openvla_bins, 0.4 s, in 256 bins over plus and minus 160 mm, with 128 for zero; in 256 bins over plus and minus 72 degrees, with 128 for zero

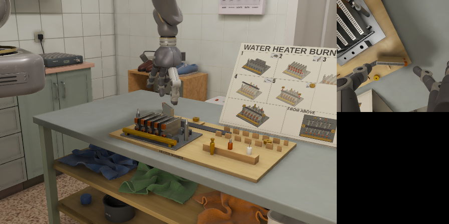R -2 -63 1216, -1 96 28, -36 -27 90, 103, tips 0 -64 176, 30 125 157, 0 62 178, -30 121 160. Base. Camera 389, 1 -96 -28

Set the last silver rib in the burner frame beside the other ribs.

128 133 129 128 128 128 173 128 128 128 128 128 128 128 128 128 128 128 128 128 128 128
